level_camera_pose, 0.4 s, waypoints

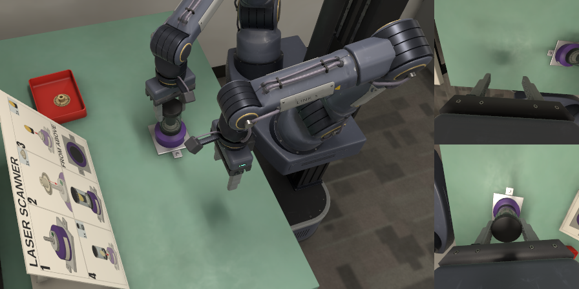R -37 900 721, 0 100 0, -82 0 -57, 57. L 95 843 518, -1 100 0, -36 0 93, 70. Base. Camera 1014, 7 82 57, 100 -9 0
R491725430500600500418500443057 L524711379499600500464500593070 B500500500

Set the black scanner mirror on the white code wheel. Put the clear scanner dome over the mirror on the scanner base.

R491725430500600500412500453047
